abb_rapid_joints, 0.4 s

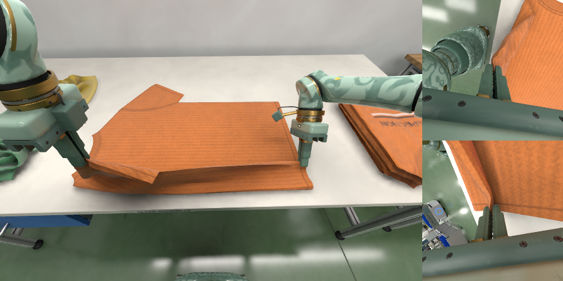R joints 101 37 -116 77 -100 117 -95, 448 -270 833, -62 1 -78, 78 0 -62, 4. L joints 115 61 -89 130 155 -123 23, 352 244 1005, -17 1 -99, 99 -2 -17, 3. Torso joints 256. Base. Head 0 52. Camera 176 0 1283, 62 0 -79, 0 -100 0
T_ROB_R: MoveAbsJ [101.0,37.4,-116.4,76.8,-99.9,117.0,-95.3], vmax, fine, tool0;
T_ROB_R: g_MoveTo 3.7;
T_ROB_L: MoveAbsJ [114.9,61.0,-89.3,130.1,155.1,-123.1,22.7], vmax, fine, tool0;
T_ROB_L: g_MoveTo 3.3;
Set_torso [255.8];
Set_base [0.0,0.0,0.0];
Set_head [0.0,52.0];

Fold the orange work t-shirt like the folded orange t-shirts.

T_ROB_R: MoveAbsJ [100.9,37.4,-116.4,77.0,-99.8,116.9,-95.1], vmax, fine, tool0;
T_ROB_R: g_MoveTo 0.0;
T_ROB_L: MoveAbsJ [111.6,59.7,-89.6,124.7,152.5,-123.7,18.8], vmax, fine, tool0;
T_ROB_L: g_MoveTo 0.0;
Set_base [0.1,0.0,0.0];
Set_head [-0.2,52.0];
